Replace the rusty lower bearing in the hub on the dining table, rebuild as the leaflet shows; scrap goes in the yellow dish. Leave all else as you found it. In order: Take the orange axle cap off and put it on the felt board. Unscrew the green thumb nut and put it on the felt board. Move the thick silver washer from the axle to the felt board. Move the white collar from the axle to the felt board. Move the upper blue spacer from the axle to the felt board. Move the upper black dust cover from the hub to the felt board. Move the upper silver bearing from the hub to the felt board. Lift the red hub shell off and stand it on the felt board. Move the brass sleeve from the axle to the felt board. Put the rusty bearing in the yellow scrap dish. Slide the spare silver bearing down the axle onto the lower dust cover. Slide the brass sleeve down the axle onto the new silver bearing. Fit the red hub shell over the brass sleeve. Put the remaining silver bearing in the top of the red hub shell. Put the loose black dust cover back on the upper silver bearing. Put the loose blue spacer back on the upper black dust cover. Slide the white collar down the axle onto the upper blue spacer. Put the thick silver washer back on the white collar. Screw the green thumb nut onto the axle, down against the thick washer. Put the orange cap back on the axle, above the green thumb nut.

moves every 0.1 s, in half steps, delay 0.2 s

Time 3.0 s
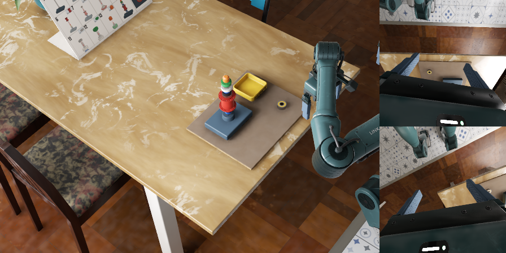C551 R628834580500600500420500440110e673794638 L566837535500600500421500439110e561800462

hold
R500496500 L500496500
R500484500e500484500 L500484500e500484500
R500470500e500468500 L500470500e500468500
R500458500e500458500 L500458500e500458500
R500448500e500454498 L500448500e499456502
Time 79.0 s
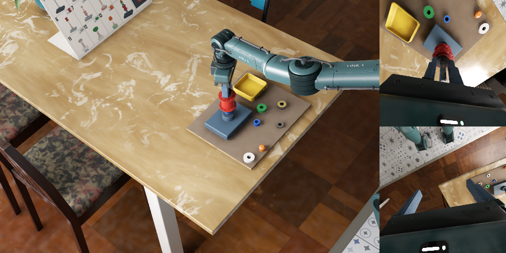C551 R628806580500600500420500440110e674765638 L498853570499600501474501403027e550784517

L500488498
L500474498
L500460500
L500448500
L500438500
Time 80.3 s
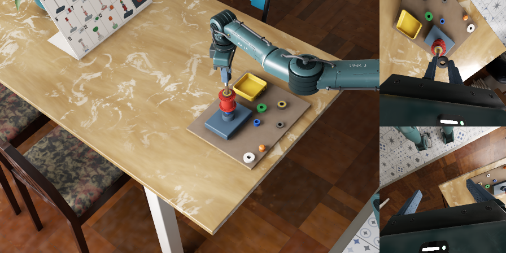C551 R628806580500600500420500440110e674765638 L499831564499600501474501404027e548775507

L511562421
L507584445
L503600464
L502606477
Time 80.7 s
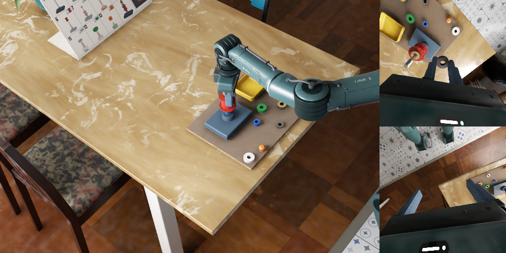C551 R628806580500600500420500440110e674765638 L501838545499600501474501403027e550776488

L501608487
L500608492
L501606496e498536533
L500602498
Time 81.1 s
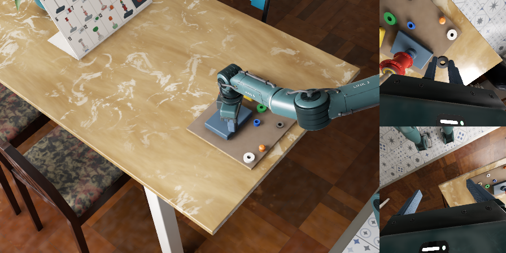C551 R628806580500600500420500440110e674765638 L501861539499600501474501403027e551783487

L500590498
L500572498
L500546500
L500524502
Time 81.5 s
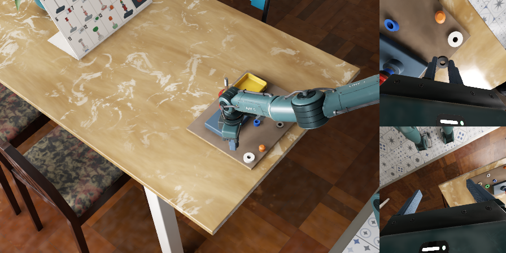C551 R628806580500600500420500440110e674765638 L501884539499600501474501403027e551792495

L500510500
hold
hold
L500502500500500500523
